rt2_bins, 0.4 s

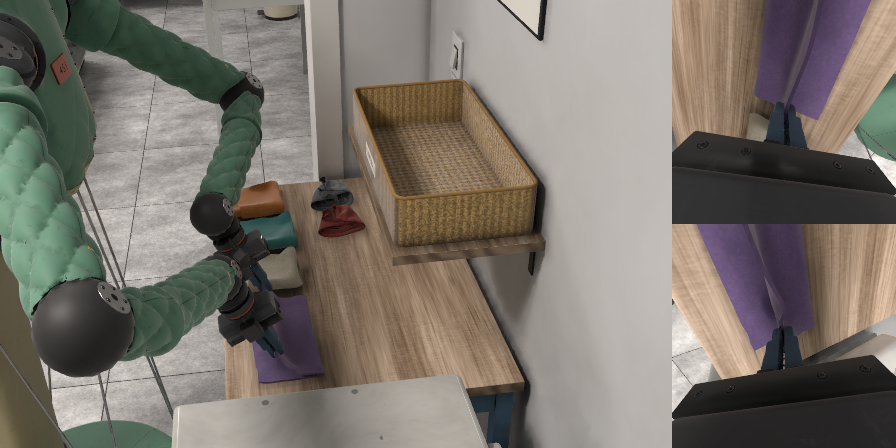R 500 -297 840, 44 7 -89, 89 4 45, 4. L 490 -85 840, 45 -3 -89, -89 -4 -45, 3. Base. Camera 495 -1550 1871, 9 85 -52, 99 -12 -3

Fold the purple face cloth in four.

0 120 127 112 129 111 128 255 119 128 112 129 109 128 243 128 128 128
